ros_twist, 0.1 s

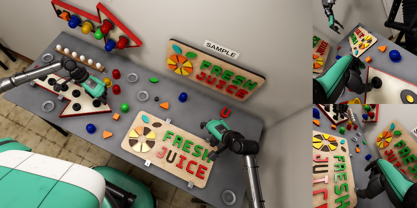R 478 -291 143, 0 0 -100, 64 77 0, 44, tips 15 6 125, 15 87 126, 7 43 74, -10 40 66, -21 39 60. L 431 217 82, 0 -2 -100, 7 100 -2, 34, tips 15 -13 124, 15 -81 125, 6 -43 74, -10 -40 66, -22 -39 60. Base. Camera 158 -150 960, 39 12 -91, 43 -90 7

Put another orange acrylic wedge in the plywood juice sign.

right_twist: {linear: {x: 0.000, y: 0.000, z: 0.000}, angular: {x: 0.00, y: 0.00, z: 0.00}}
right_gripper: {position: 0.044}
right_thumb: {thumb_x: 0.000, thumb_y: 0.000, thumb_z: 0.000}
right_index: {index_x: 0.000, index_y: 0.000, index_z: 0.000}
right_middle: {middle_x: 0.000, middle_y: 0.000, middle_z: 0.000}
right_ring: {ring_x: 0.000, ring_y: 0.000, ring_z: 0.000}
right_little: {little_x: 0.000, little_y: 0.000, little_z: 0.000}
left_twist: {linear: {x: 0.095, y: 0.235, z: 0.001}, angular: {x: -0.03, y: 0.02, z: 1.33}}
left_gripper: {position: 0.034}
left_thumb: {thumb_x: 0.000, thumb_y: 0.000, thumb_z: 0.000}
left_index: {index_x: 0.000, index_y: 0.000, index_z: 0.000}
left_middle: {middle_x: 0.000, middle_y: 0.000, middle_z: 0.000}
left_ring: {ring_x: 0.000, ring_y: 0.000, ring_z: 0.000}
left_little: {little_x: 0.000, little_y: 0.000, little_z: 0.000}
cmd_vel: {linear: {x: 0.000, y: 0.000}, angular: {z: 0.00}}
